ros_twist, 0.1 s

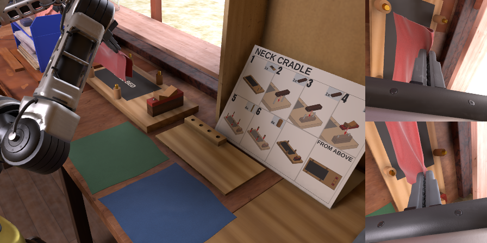R 580 36 1104, 58 -11 -81, 75 -30 59, 2. L 641 186 1104, 58 -11 -81, 75 -30 58, 2. Base. Camera -228 -685 1517, 72 41 -56, 50 -87 1

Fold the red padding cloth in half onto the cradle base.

right_twist: {linear: {x: 0.075, y: -0.003, z: -0.010}, angular: {x: 0.05, y: -0.27, z: 0.03}}
right_gripper: {position: 0.000}
left_twist: {linear: {x: 0.081, y: -0.013, z: -0.006}, angular: {x: -0.08, y: -0.25, z: 0.04}}
left_gripper: {position: 0.005}
cmd_vel: {linear: {x: 0.000, y: 0.000}, angular: {z: 0.00}}
